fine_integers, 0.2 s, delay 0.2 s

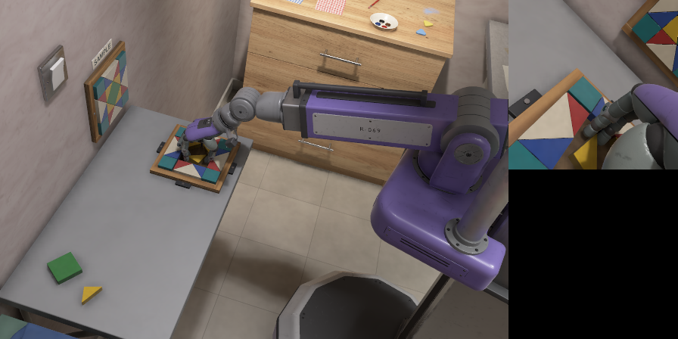R 621 172 29, -1 -2 -100, 92 39 -2, 39, tips 15 21 122, 23 75 123, 6 76 123, -8 30 75, -18 31 68. Base. Camera 68 1003 1071, 29 -62 -73, -84 -53 12
62056,17232,2897,17360,26159,-339,3910,1505,2142,12170,2325,7525,12342,617,7579,12290,-848,3031,7484,-1828,3118,6764,0,0,0

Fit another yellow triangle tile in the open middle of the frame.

62559,14751,4778,17854,26924,-2550,3830,1535,2106,12223,2328,7465,12351,635,7448,12319,-844,3110,7773,-1774,3219,6962,-24,-11,0
